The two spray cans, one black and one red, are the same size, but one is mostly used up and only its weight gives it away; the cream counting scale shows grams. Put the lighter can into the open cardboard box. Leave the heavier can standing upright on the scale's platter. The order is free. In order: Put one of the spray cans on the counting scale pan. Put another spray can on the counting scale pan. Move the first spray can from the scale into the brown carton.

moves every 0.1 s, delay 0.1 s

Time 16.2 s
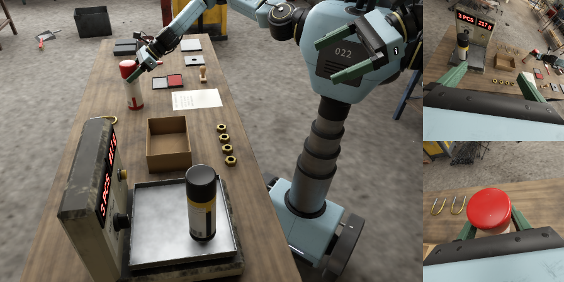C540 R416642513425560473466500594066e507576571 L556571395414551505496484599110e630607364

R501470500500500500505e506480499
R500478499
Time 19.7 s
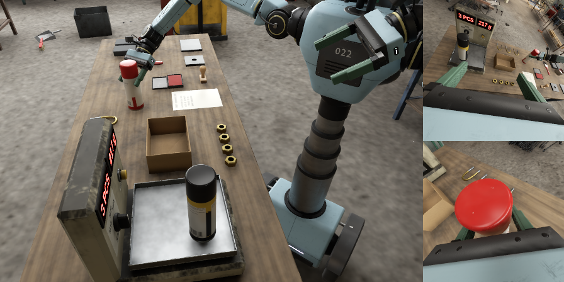C540 R417650512462560430412500548066e495568554 L556571395414551505496484599110e631607364

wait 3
R500495500
R500489500
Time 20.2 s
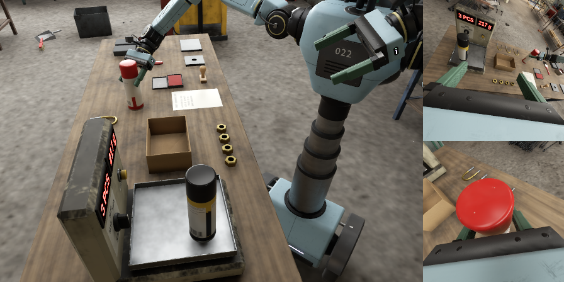C540 R417650512462560430412500548066e495568554 L556571395414551505496484599110e631607364

R500475500
R501466500
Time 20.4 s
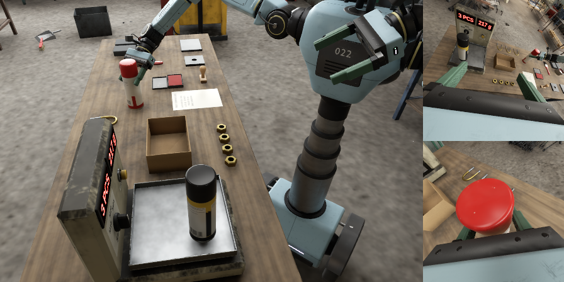C540 R417648512462560430412500548066e495566554 L556571395414551505496484599110e631607364

R501462500500500501500
R500467500e509480498
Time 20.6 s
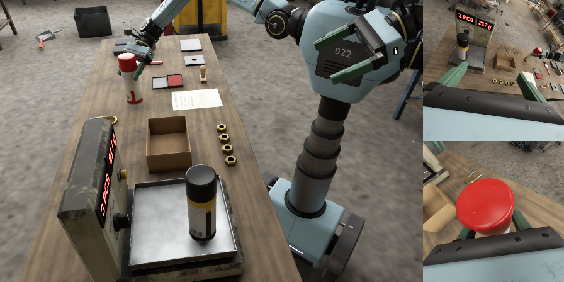C540 R417641512462560430412500548066e497561553 L556571395414551505496484599110e631607364

R500476500
R500485500
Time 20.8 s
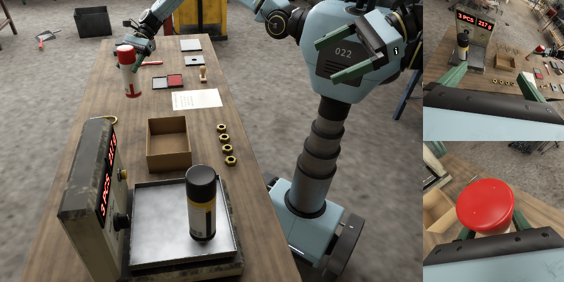C540 R417634512462560430412500548066e499556553 L556571395414551505496484599110e630607364

R500492500
hold
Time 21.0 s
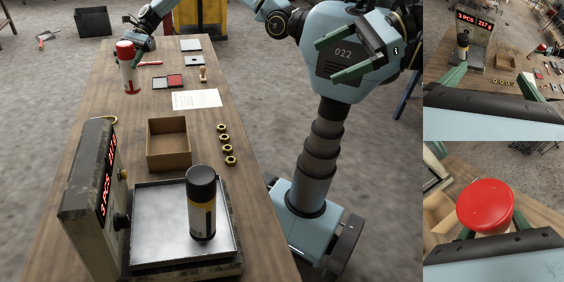C540 R417630512462560430412500548066e500554552 L556571395414551505496484599110e630607364

hold
R501492499
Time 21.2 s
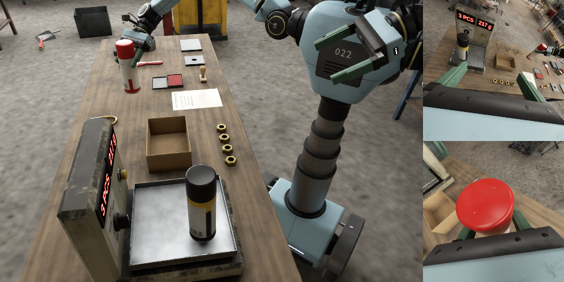C540 R417630512462560430412500548066e500554552 L556571395414551505496484599110e630607364

R504483496499502500500
R512476487500504500500
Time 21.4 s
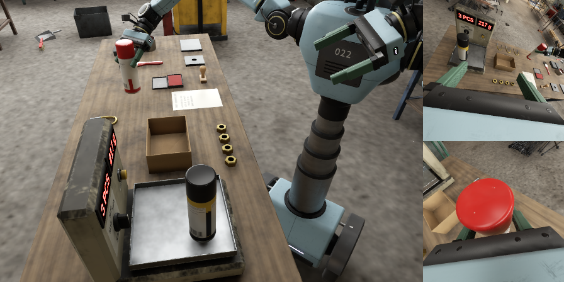C540 R417629512462560430412500548066e500553552 L556571395414551505496484599110e630607364

R520473477500505500500
R527476468500506500500
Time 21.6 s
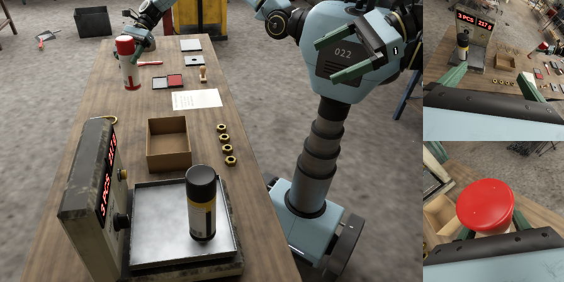C540 R419624509459560431414500551066e503548551 L556571395414551505496484599110e630607364

R532484464500507500500
R535490461499507499500e521488511
